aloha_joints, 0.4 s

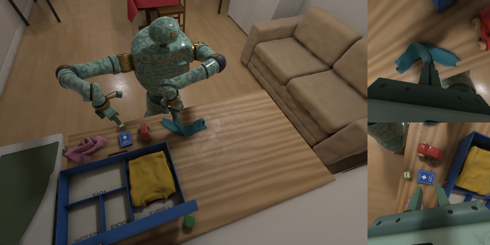R joints 144 65 -104 101 -107 120 -123, 520 -335 970, 4 17 -99, 86 49 12, 33. L joints 134 2 -102 88 139 -105 71, 526 -33 896, 14 12 -98, -69 -70 -18, 3. Torso joints 137. Base. Camera 1056 -176 1677, -51 19 -84, 30 95 4
[2.332, 0.031, -1.773, 1.530, 2.424, -1.830, 1.239, 0.02, 2.516, 1.137, -1.812, 1.768, -1.860, 2.088, -2.143, 0.30, 0.137, 0.000, 0.000, 0.000]

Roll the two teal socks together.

[2.281, -0.030, -1.782, 1.578, 2.351, -1.788, 1.271, 0.04, 2.515, 1.137, -1.812, 1.768, -1.860, 2.087, -2.142, 0.30, 0.137, 0.000, 0.000, 0.000]
